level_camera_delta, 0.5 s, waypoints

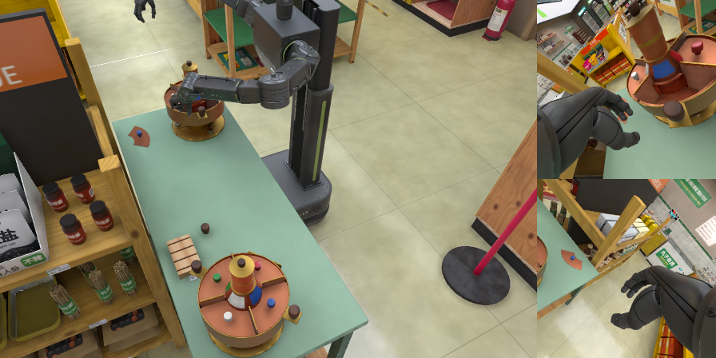R -502 799 1655, 0 100 0, -77 0 -64, 37, tips 13 14 105, 20 64 106, 5 64 105, -9 34 55, -18 33 50. L -306 957 1227, 2 100 6, 73 3 -68, 27, tips 12 -19 104, 20 -59 105, 5 -59 105, -8 -34 55, -18 -33 50. Base. Camera 1170, 1 74 68, 100 -1 0

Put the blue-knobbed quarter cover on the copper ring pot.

R500500499500500500501t500500500i500500500r500500499l500500500 L582540343492455500499t500500500i500500500m500500500r500500500l500500500 B500500500
